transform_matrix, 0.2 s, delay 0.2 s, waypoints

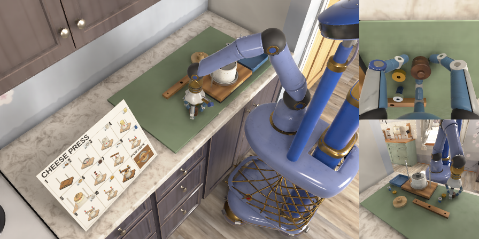R 406 261 30, 0 0 -100, 50 86 0, 52, tips 0 -34 146, 29 17 146, -30 17 146. Base. Camera -229 1039 1231, 43 -45 -78, -74 -68 -1
matrix: -0.864 0.503 0.000 0.406 0.503 0.864 0.001 0.261 0.000 0.001 -1.000 0.030; gripper: 0.052; thumb: 0.000 -0.034 0.146; index: 0.029 0.017 0.146; middle: -0.030 0.017 0.146
base: 0.000 0.000 0.000

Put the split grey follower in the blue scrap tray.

matrix: -0.860 0.511 0.003 0.403 0.511 0.860 0.005 0.258 0.000 0.006 -1.000 0.087
base: 0.000 0.000 -0.001
